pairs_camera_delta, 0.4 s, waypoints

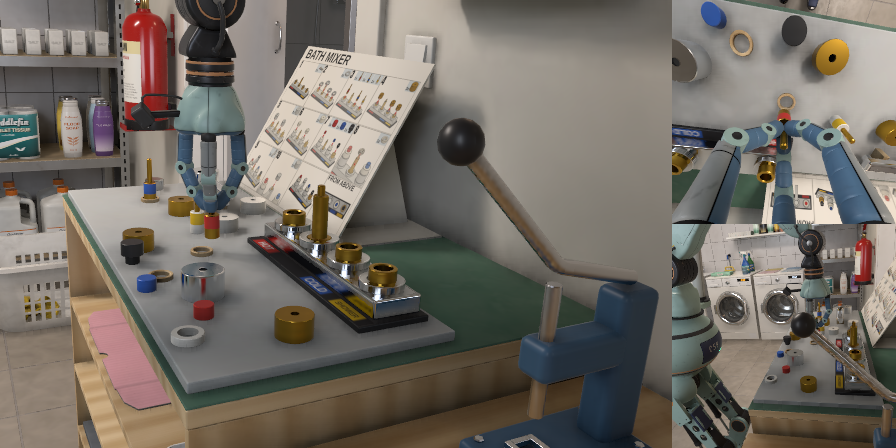R -163 -32 925, -4 96 29, -10 -29 95, 2, tips 0 -9 146, 8 5 147, -8 4 146. Base. Camera 325, 5 -96 -28

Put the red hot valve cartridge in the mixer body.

position x=+76 y=-43 z=+15 rotation rx=-0.2 ry=+0.0 rz=+0.0 grip=-2 thumb thumb_x=+0 thumb_y=+12 thumb_z=-7 index index_x=-16 index_y=-9 index_z=-11 middle middle_x=+15 middle_y=-9 middle_z=-10 | base forward=-1 left=+0 turn_left=+0.0
